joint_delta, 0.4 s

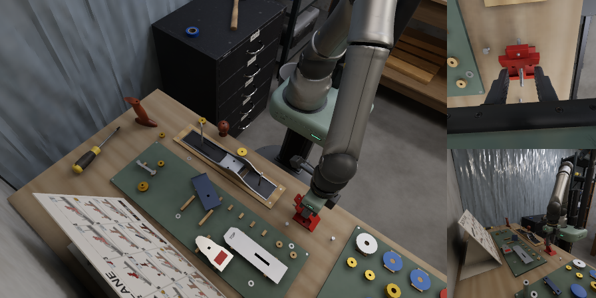R joints -35 24 -5 116 3 39 118, 425 231 886, 0 0 -100, -100 0 0, 36. Torso joints 482. Base. Camera 846 237 1639, -46 -34 -82, -62 78 3

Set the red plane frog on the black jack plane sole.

R502503501502501495497500 B500500500
